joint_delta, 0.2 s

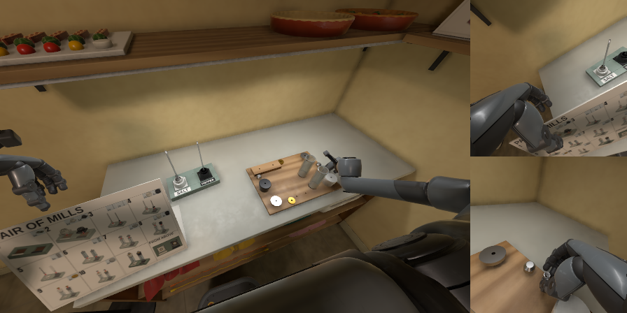R joints 8 88 -57 88 16 -31 141, 485 -620 35, 32 11 -94, 34 -94 0, 17, tips 17 32 123, 25 65 125, 6 64 124, -13 40 65. L joints 57 115 -55 114 -79 72 -146, 434 355 337, -34 -9 -94, -90 -26 35, 59, tips 17 -9 124, 27 -85 125, 6 -85 125, -16 -85 121. Torso joints 774. Base. Head -16 47. Camera 127 -22 678, 66 -19 -73, -28 -96 0

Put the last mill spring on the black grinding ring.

R502494500495498499499495t500501501i499496500m500496500r500500502 L500500500500500500500501t500500500i500500500m500500500r500500500 B500500500
